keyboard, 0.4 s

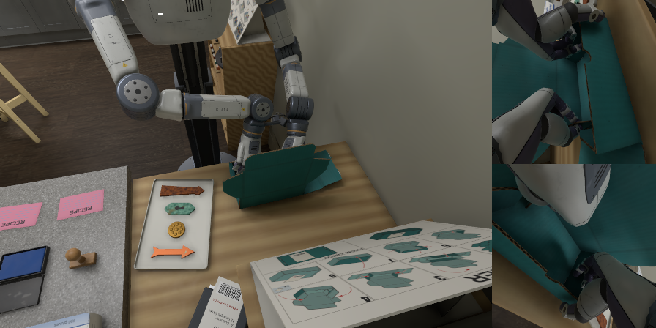R -3 709 488, -42 91 5, 20 15 -97, 35, tips 15 13 124, 14 82 125, 6 43 74, -10 40 66, -21 40 59. L 169 705 459, 40 82 -41, 69 2 72, 0, tips 15 -38 124, 17 -50 125, 6 -45 63, -10 -42 56, -22 -42 51. Base. Camera 747, 1 81 59, 100 -2 0

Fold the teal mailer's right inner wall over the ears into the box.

R> a9 r1 s8 i1 l2 x2 index 1 -2 0
